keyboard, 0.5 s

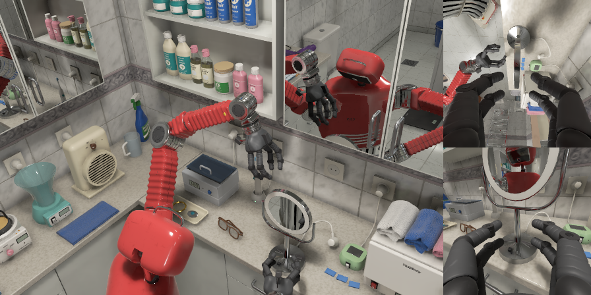R 121 1163 962, 25 4 97, 97 0 -25, 49, tips 18 -33 146, 18 33 147, -18 33 147, -18 -33 146. L 93 884 1104, 32 91 -28, 62 2 78, 45, tips 18 30 146, 18 -31 147, -18 -30 146, -18 30 147. Camera 1281, -4 58 82, 100 8 0

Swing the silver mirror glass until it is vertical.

esc
